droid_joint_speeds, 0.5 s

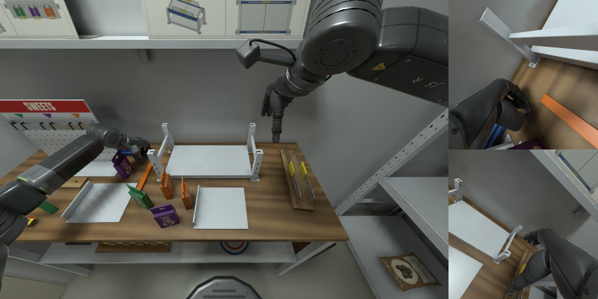R joints 122 40 -82 113 -97 94 -107, 455 -117 310, 0 0 -100, 100 0 0, 96, tips 15 -12 123, 21 106 124, 4 106 125, -13 107 122, -28 104 102. L joints 67 53 -60 76 66 -58 -5, 614 380 17, 0 18 -98, -92 37 7, 23, tips 15 -28 124, 21 -66 125, 4 -65 125, -13 -60 122, -28 -63 110. Torso joints 231. Base. Head 0 37. Camera 130 1 523, 73 0 -68, 0 -100 0

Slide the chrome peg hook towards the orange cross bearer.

[0.00, 0.00, 0.00, 0.00, 0.00, 0.00, 0.00, 0.00, 0.000, 0.000, 0.000, 0.000, 0.000, 0.000, 0.000, 0.000, 0.000, 0.000, 0.000, 0.000, 0.000, 0.000, 0.000, -0.02, 0.07, -0.01, 0.14, 0.06, 0.00, -0.04, 0.92, 0.000, 0.000, 0.000, 0.000, 0.000, 0.000, 0.000, 0.000, 0.000, 0.000, 0.000, 0.000, 0.000, 0.000, 0.000, 0.000, 0.000, 0.000, 0.000, 0.00, 0.00]
